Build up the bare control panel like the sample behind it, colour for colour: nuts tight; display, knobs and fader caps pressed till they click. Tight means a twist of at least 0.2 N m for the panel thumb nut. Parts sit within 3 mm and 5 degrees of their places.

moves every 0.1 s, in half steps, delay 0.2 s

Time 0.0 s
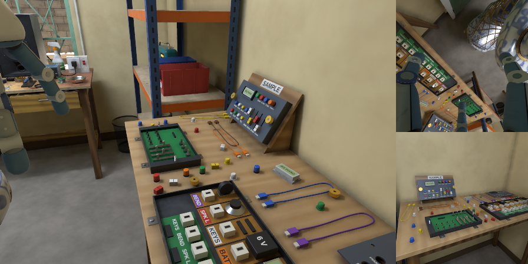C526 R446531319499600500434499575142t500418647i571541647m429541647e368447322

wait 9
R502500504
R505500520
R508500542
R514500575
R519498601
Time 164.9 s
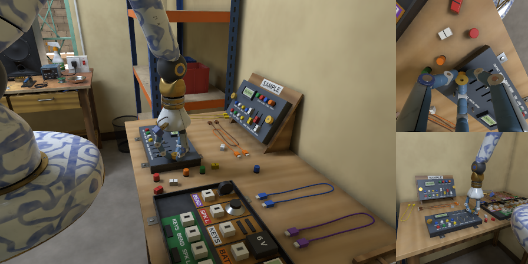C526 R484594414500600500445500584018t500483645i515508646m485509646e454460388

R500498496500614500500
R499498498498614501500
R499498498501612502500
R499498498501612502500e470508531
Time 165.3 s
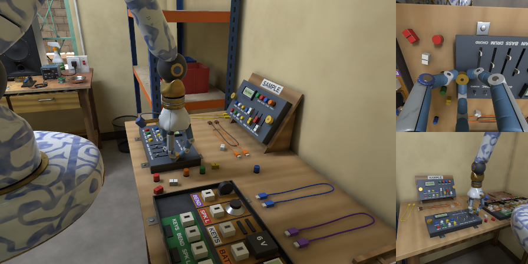C526 R485594414500600500528500596018t500484645i515509646m486509646e449461394

R499498498500614500500
R500498500500614500500i482487488m515485489
R500498500501614502500
R501498502501612502500
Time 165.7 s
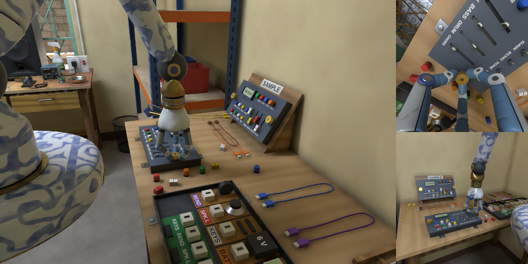C526 R485594414500600500591500542018t500483646i516508646m486509646e443463400

R501498502500612500500
R503498501500612500500e465522533
R503498501500612500500
R503498503500612500500
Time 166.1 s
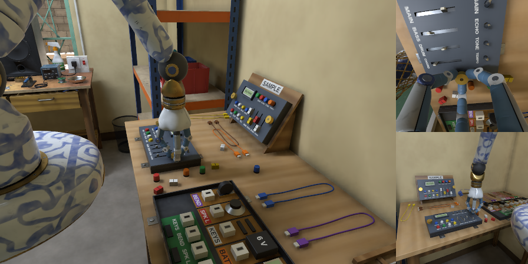C526 R485594414500600500591500459018t500483646i515508645m486508646e437466406

R503498503500612500500i483488490
R503498503500612500500
R505498502500614500500e473526527
R505498502500614500500
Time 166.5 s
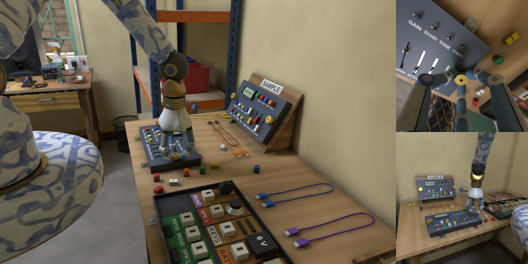C526 R485594414500600500529500404018t500483646i514508645m484508646e431471413

R505498502500604500500t500512494i489490493m515489492
R504494500500560500500t500504499i496496498m506496498
R503492501499504498500t500499500i500499500m501500500
R503492501499446498500t500498500i501500500m500500499e504488489
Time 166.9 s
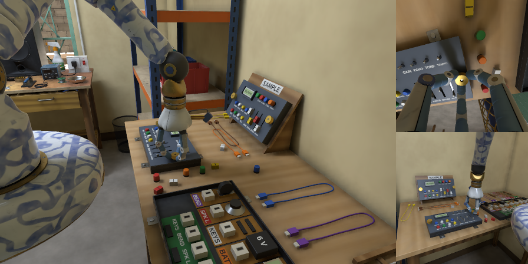C526 R485594414500600500453500412018t500484646i514509646m483508647e426476418

R499496498500404500500t500497500i502501499m500499498e516478482
R499498498500386500500t500496500i502501499m500500498
R499498498500384500500t500497500i502501500
R499500498500382500500
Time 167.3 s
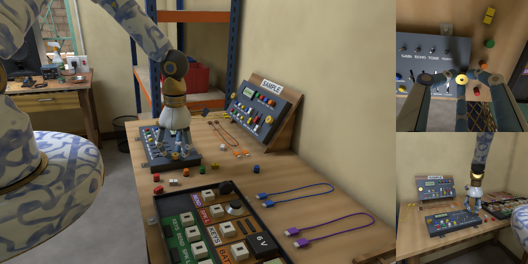C526 R485593415500600500498500400023t500481646i515509645m480509647e427474416

R499500498500384500500i502501500m500501500e524478476
R500500500500384500500t500499500i502501500
R498500501499384498500
R499498498500384500500i501501501
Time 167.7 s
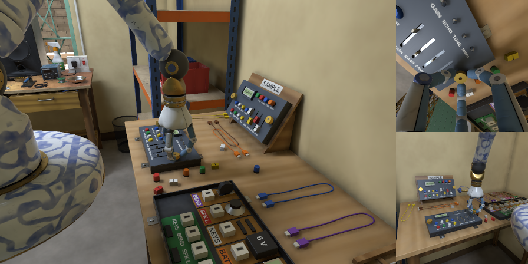C526 R485593414500600500576500435026t500478646i517510645m481510646e433468410

R499498498500384500500i501501501
R500500500500384500500e526486471
R498500501500384500500i501500500m500501500
R498500501500384500500i501500500
